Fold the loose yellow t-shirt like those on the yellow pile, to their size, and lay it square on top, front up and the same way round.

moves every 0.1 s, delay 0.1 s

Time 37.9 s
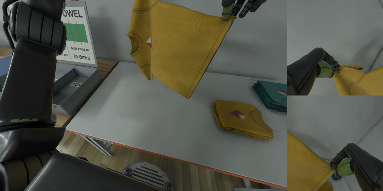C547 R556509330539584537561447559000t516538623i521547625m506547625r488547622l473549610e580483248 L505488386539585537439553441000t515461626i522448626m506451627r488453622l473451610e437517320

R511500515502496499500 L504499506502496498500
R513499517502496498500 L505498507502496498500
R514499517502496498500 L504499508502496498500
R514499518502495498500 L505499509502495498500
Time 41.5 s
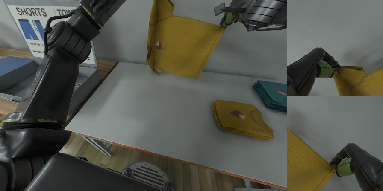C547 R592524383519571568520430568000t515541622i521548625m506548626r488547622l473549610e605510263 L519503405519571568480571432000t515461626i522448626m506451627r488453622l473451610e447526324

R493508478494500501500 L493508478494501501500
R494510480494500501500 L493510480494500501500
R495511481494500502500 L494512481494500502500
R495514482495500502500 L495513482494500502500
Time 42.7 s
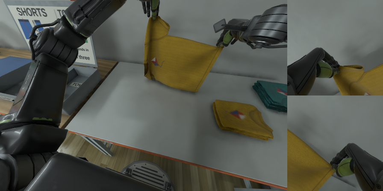C547 R586539364515583554524444579000t515541622i521548625m506548626r488547622l473549610e612509253 L514518386516583554477556421000t515461626i522448626m506451627r488453622l473451610e434530324

hold
R499499500
hold
R499499499
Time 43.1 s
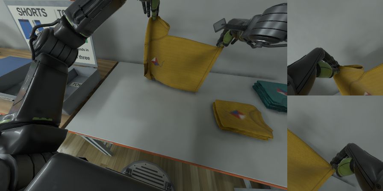C547 R586539365516583553524444580000t515541622i521548625m506548626r488547622l473549610e611509253 L514518386516583554477556421000t515461626i522448626m506451627r488453622l473451610e434530324

hold
hold
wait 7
R499494501501499500500 L498496500501501500500
R498489503502499499500 L496492501
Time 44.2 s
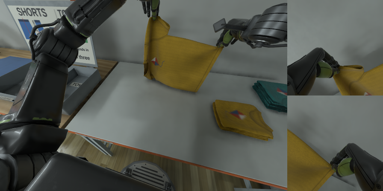C547 R586539364516583553524444580000t515541622i521548625m506548626r488547622l473549610e611509253 L514518386516583554477556421000t515461626i522448626m506451627r488453622l473451610e435530324

R497484505503498499500 L494489502502502499500
R496481508503498499500 L493486502504502498500
R495479509503497499500 L492485503504502498500
R494477510504497499500 L491484504504503499500
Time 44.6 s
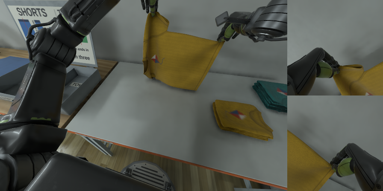C547 R585533367515581557521442578000t515541622i521548625m506548626r488547622l473549610e610508254 L512514387518581556475559423000t515461626i522448626m506451627r488453622l473451610e433530324

R494477511504497499500 L490485504504503499500
R494478511504497499500 L490485504504503498500
R494479511504497499500e491495506 L490486505504503498500
R494479512504497499500 L490486506504502499500
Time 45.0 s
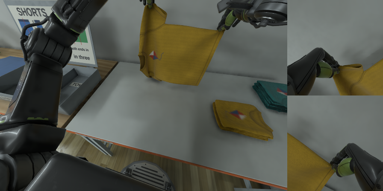C547 R583524373514578561517437576000t515541622i521548625m506548626r488547622l473549610e607506256 L508508390522577560473564428000t515461626i522448626m506451627r488453622l473451610e430529323

R493479512504496499500 L491487505504502499500
R493480512505496500500 L491488505503502499500
R493481512505497500500 L490489506503503499500
R493482513504497499500 L490489506503503498500
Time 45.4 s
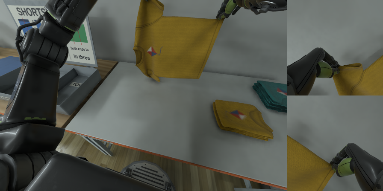C547 R580515379511574567512433573000t515541622i521548625m506548626r488547622l473549610e604505259 L505503393525574563472568432000t515461626i522448626m506451627r488453622l473451610e428529322

R492481513504497499500 L489490506502502498500
R492481513504497500500 L490491506502502499500
R493483513504496500500 L490490506502502499500
R492484513504496499500 L489491507502502499500e496498498
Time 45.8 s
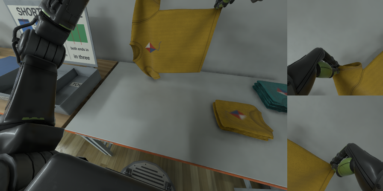C547 R577508385508570571509429569000t515541622i521548625m506548626r488547622l473549610e599504264 L500499396529571564471571436000t515461626i522448626m506451627r488453622l473451610e426530322

R492484514504497500500 L489492507502502499500e494498497
R490483515504497500500 L488493507502502499500e497499499
R490484515504497500500 L488493508
R490485515504496500500 L488493508502501500500
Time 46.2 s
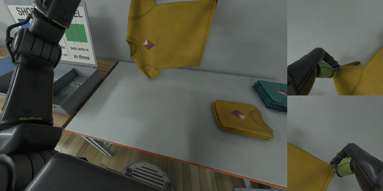C547 R573501392505566575505425566000t515541622i521548625m506548626r488547622l473549610e593505269 L496495400532569565470572438000t515461626i522448626m506451627r488453622l473451610e424529321

R490485516504496500500 L489493508502502499500
R490486516504497500500 L489494508501502499500
R489487515504497500500 L489495508
R490488514503497500500 L489495507501501500500
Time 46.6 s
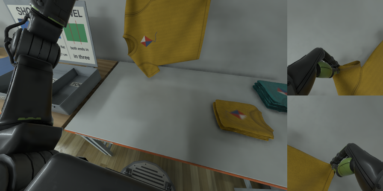C547 R569495400501562578501422562000t515541622i521548625m506548626r488547622l473549610e586507276 L491493404534568565469574440000t515461626i522448626m506451627r488453622l473451610e423529321

R492490511503497500500 L492496505
R495494507 L494497504501501500500
R498497503 L498497501
R500498499501500500500
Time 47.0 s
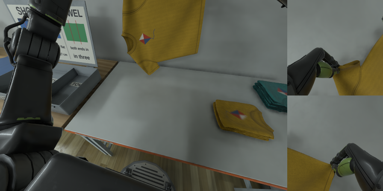C547 R565491405498559580499420559000t515541622i521548625m506548626r488547622l473549610e578511283 L487492407535567565468574441000t515461626i522448626m506451627r488453622l473451610e424529320

hold
hold
R501499498
hold
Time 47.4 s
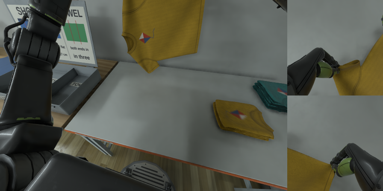C547 R565491406498559581499419559000t515541622i521548625m506548626r488547622l473549610e577512284 L486492408536567565468574441000t515461626i522448626m506451627r488453622l473451610e424529320

hold
hold
hold
hold
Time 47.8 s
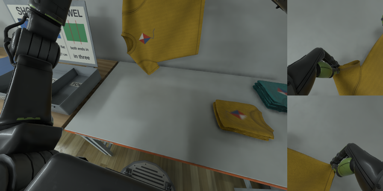C547 R565491406498559581499419559000t515541622i521548625m506548626r488547622l473549610e577512284 L486492408535567565468574441000t515461626i522448626m506451627r488453622l473451610e424529320

hold
hold
hold
hold
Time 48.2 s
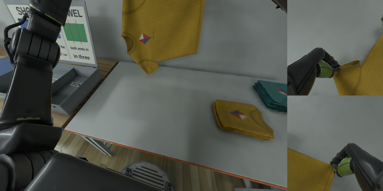C547 R565491406498559581499419559000t515541622i521548625m506548626r488547622l473549610e577512284 L486492408535567565468574441000t515461626i522448626m506451627r488453622l473451610e424529320

hold
hold
hold
hold
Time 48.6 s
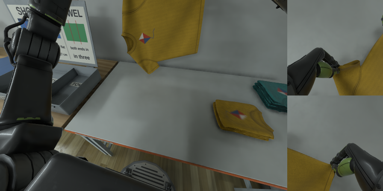C547 R565491406498559581499419559000t515541622i521548625m506548626r488547622l473549610e577512284 L486492408535567565468574441000t515461626i522448626m506451627r488453622l473451610e424529320

hold
hold
hold
hold
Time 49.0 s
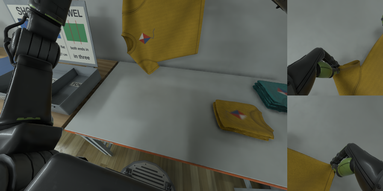C547 R565491406498559581499419559000t515541622i521548625m506548626r488547622l473549610e577512284 L486492408535567565468574441000t515461626i522448626m506451627r488453622l473451610e424529320

hold
hold
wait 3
R501504497498500500500 L501504498
R501510497497501500500 L502510498
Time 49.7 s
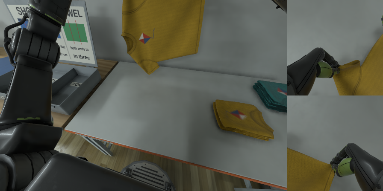C547 R565491406498559581499419559000t515541622i521548625m506548626r488547622l473549610e577512284 L486492408535567565468574441000t515461626i522448626m506451627r488453622l473451610e424529320

R502515498495501500500 L502515497
R502518498494501500500 L502517495
R502519497494501500500 L502518494
R502516494495501499500 L503517492499500500500
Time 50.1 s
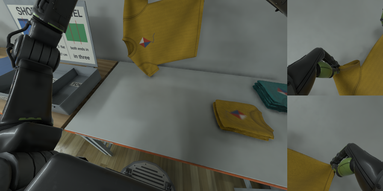C547 R565497406499565576500424565000t515541622i521548625m506548626r488547622l473549610e578512283 L487498407535567566468574441000t515461626i522448626m506451627r488453622l473451610e420533321

R502513487495501500500 L503514486498499501500
R502512481496501500500 L501512480497499502500
R501511475496501500500e520485480 L501510476497499502500e487501494
R501510473496501500500e518485478 L500509475496498502500
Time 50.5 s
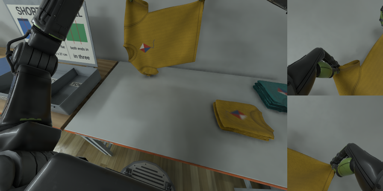C547 R566504401500570572500428570000t515541622i521548625m506548626r488547622l473549610e584510279 L488505402534569564468573439000t515461626i522448626m506451627r488453622l473451610e416538319

R500511474496501500500 L500510475495498502500
R500513477496500500500 L501512477495499503500
R501514479496500500500 L501514480496499503500
R501514480496501500500 L501514481496499502500
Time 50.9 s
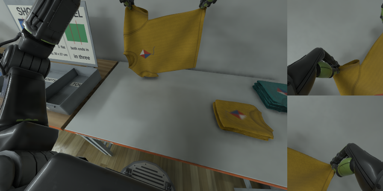C547 R565510391501573568501432573000t515541622i521548625m506548626r488547622l473549610e592504271 L487511392530573561467568434000t515461626i522448626m506451627r488453622l473451610e411538317

R501515481496501500500 L500515481496499502500
R500515481496501501500 L500515481496499502500
R500516481495501501500 L501515482496499502500
R500516482495501500500 L501516482496499502500
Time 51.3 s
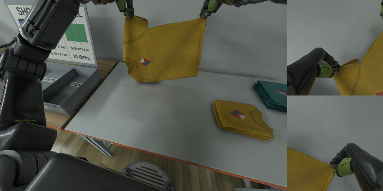C547 R565517383501577564502436577000t515541622i521548625m506548626r488547622l473549610e597503265 L487518384527577557467563430000t515461626i522448626m506451627r488453622l473451610e407540316

R501515482496501500500 L501516482497499502500
R501515482496501500500 L501515482497499502500
R501516482496501500500 L501514483496500502500
R501516482496501500500 L501515484496499502500
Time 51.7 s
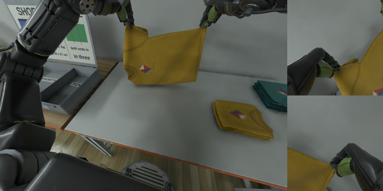C547 R565524376502581559503441581000t515541622i521548625m506548626r488547622l473549610e601503261 L487525376524581554466559427000t515461626i522448626m506451627r488453622l473451610e404542314

R501516483495501500500e505498492 L502514484496499502500
R502515483495502500500e504497492 L502514484496499502500
R502515482496502500500e505499492 L502514484496499502500
R501516482496501500500 L502514484496499502500
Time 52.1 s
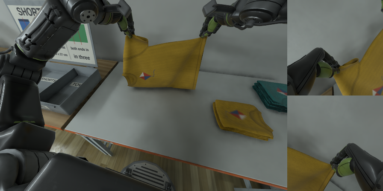C547 R565532368503585553505447584000t515542622i521548625m506548626r488547622l473549610e604503257 L487532370522584549466554423000t515461626i522448626m506451627r488453622l473451610e403543313

R502516483495501501500 L502514484496499502500
R502516483495501501500 L502514485496499502500
R502517483496502500500 L502514486496499502500e499499499
R502517483496502500500 L502514486495499501500e499499499
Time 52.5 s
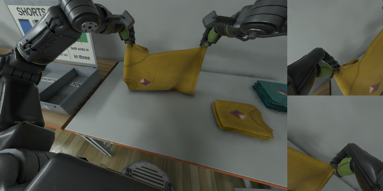C547 R566539361503588548507452588000t515542622i521548625m506548626r488547622l473549610e607503254 L488539363519588545466548419000t515461626i522448626m506451627r488453622l473451610e402544313

R502515484496502500500 L502512487496499501500e501499500
R502513486496501501500 L502511488497499502500
R502511489497501500500 L502509490497499502500
R501508492498501500500 L502506492
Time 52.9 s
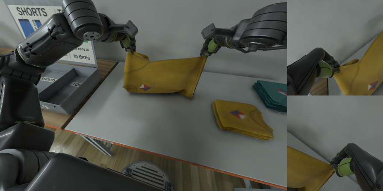C547 R567546354504590542510457590000t515542622i521548625m506548626r488547622l473549610e609504251 L489545358516590540466543416000t515461626i522448626m506451627r488453622l473451610e402543313

R500503495 L501503496
R500500497499500500500 L500500498499500500500
hold
hold
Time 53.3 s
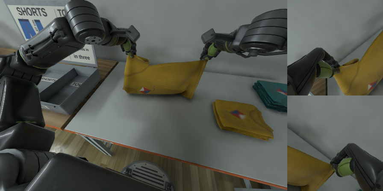C547 R567549352504591540510459591000t515542622i521548625m506548626r488547622l473549610e610505251 L489547356515591538466541415000t515461626i522448626m506451627r488453622l473451610e402543313

hold
hold
hold
L500499499
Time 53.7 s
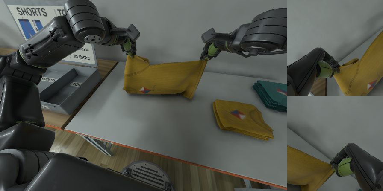C547 R567549352504591540510460591000t515542622i521548625m506548626r488547622l473549610e610505251 L489547356515591537466540415000t515461626i522448626m506451627r488453622l473451610e402543313

hold
hold
hold
hold
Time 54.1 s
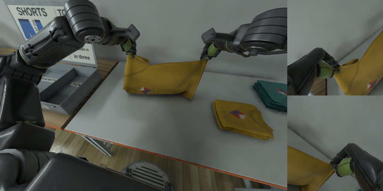C547 R567549352504591540510460591000t515542622i521548625m506548626r488547622l473549610e610505251 L489547356515591537466540415000t515461626i522448626m506451627r488453622l473451610e402543313

hold
R502496500501500500500 L502498500501500500500
R504492500 L504498501
R507488501502501500500 L506498502501499500500
R509486502503501500500 L508498503501499499500
